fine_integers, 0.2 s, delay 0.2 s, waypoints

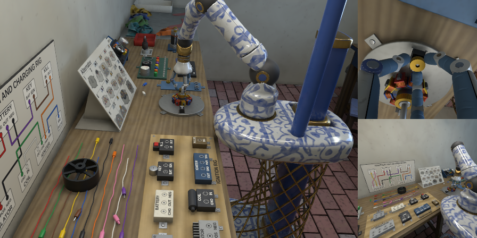R 354 -335 50, 0 0 -100, -97 23 0, 26, tips 0 -21 146, 19 10 147, -18 10 146. Base. Camera 413 1113 743, -3 -86 -52, -100 0 5
35374,-33541,5023,-19496,24632,79,2616,0,-2136,14649,1879,1000,14658,-1788,1021,14644,0,0,0

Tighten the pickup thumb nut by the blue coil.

35435,-33622,4997,-25135,18865,78,3004,0,-2300,14657,2052,1096,14657,-1967,1115,14650,-3,1,-2
